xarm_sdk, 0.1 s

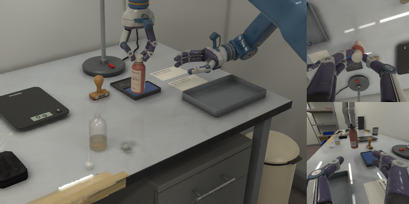R 660 88 846, 21 97 -14, 98 -22 0, 68, tips 0 -43 146, 12 42 146, -12 42 146. L 678 267 919, 0 0 -100, 31 95 0, 16, tips 0 17 145, 12 -17 146, -12 -15 146. Camera -288 1016 1404, 68 -57 -46, -63 -77 2
right.set_servo_cartesian([660.2, 88.5, 846.3, 179.6, -81.9, 77.9])
right.set_gripper_position(456)
right.move_thumb(0.0, -43.0, 145.6)
right.move_index(11.5, 41.8, 146.3)
right.move_middle(-11.5, 41.7, 146.3)
left.set_servo_cartesian([678.2, 267.4, 918.7, -179.8, -0.1, 161.9])
left.set_gripper_position(106)
left.move_thumb(0.0, 16.9, 144.7)
left.move_index(11.5, -16.7, 146.5)
left.move_middle(-11.5, -15.2, 145.5)

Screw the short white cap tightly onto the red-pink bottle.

right.set_servo_cartesian([658.4, 80.1, 847.5, 179.8, -81.9, 78.0])
right.set_gripper_position(459)
right.move_thumb(0.0, -44.0, 145.5)
right.move_index(11.5, 42.1, 146.3)
right.move_middle(-11.5, 41.6, 146.4)
left.set_servo_cartesian([676.0, 322.3, 918.8, -180.1, -0.6, 165.8])
left.set_gripper_position(7)
left.move_thumb(0.0, -4.3, 135.3)
left.move_index(11.5, 2.4, 138.5)
left.move_middle(-11.5, -0.1, 139.4)
